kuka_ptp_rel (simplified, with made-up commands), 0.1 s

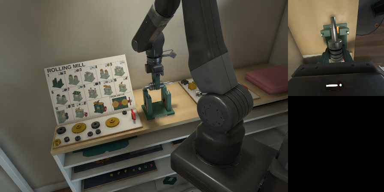R joints 7 30 105 0 45 113, 444 -111 163, 0 0 -100, -87 50 0, 39. Torso joints 478. Camera -110 457 629, 63 -55 -55, -70 -71 -9

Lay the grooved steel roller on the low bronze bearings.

PTP_REL {A1 -0.26, A2 1.22, A3 0.59, A4 -0.69, A5 -1.83, A6 0.77}
GRIP(0.3)
